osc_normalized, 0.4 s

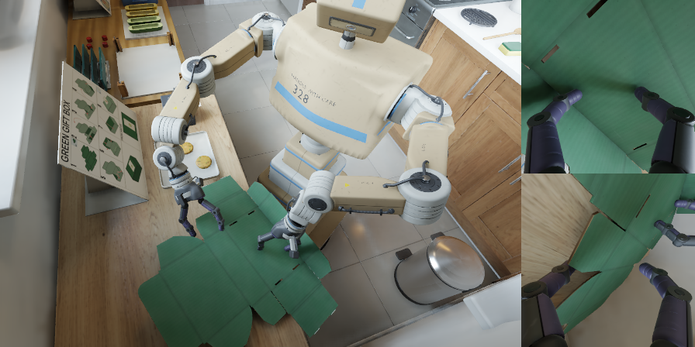R 585 -15 817, 17 72 -67, -53 64 55, 85, tips 0 -51 146, 0 50 147. L 474 159 768, 23 -13 -97, 69 -68 25, 70, tips 0 44 146, 0 -43 146. Base. Camera 778 284 1608, -47 -33 -82, -65 76 7

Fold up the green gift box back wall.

[-0.057, 0.159, -0.108, 0.043, -0.085, -0.006, -0.34, 0.000, 0.000, 0.000, 0.000, 0.000, 0.000, 0.000, 0.000, 0.000, 0.000, 0.000, 0.000, -0.11, 0.000, 0.000, 0.000, 0.000, 0.000, 0.000, 0.000, 0.000, 0.000]
